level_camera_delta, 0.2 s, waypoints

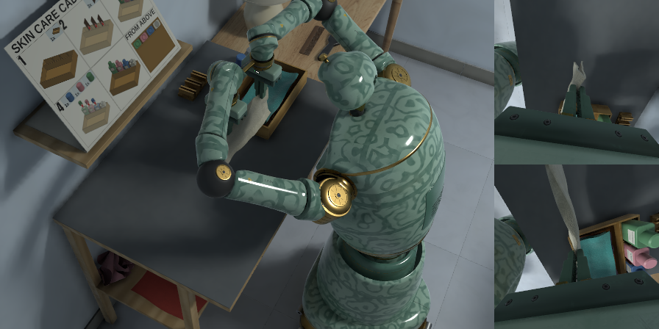R 51 1278 1249, 0 100 0, -84 0 55, 4. L -49 1276 1103, 0 100 0, -83 0 55, 4. Base. Camera 1481, 1 79 61, 100 -1 0

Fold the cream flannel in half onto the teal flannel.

R503499532500496500496 L510499529501495500496 B500500500
